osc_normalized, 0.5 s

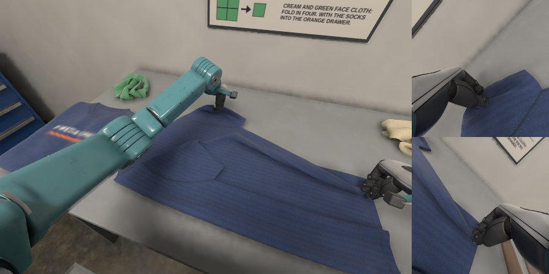R 524 -282 859, 9 0 -100, 100 0 9, 0, tips 13 37 125, 22 49 125, 2 51 126. L 732 172 848, 2 0 -100, -100 0 -2, 0, tips 15 -38 125, 22 -52 126, 5 -49 125. Base. Head 20 46. Camera 186 28 1265, 66 24 -72, 34 -94 0

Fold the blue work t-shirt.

[0.000, 0.000, 0.000, 0.000, 0.000, 0.000, 1.00, 0.000, 0.000, 0.000, 0.000, 0.000, 0.000, 0.000, 0.000, 0.000, -0.065, 0.037, 0.203, 0.007, -0.061, 0.000, 1.00, 0.000, 0.000, 0.000, 0.000, 0.000, 0.000, 0.000, 0.000, 0.000, 0.000, 0.000, 0.000, 0.000, 0.000]
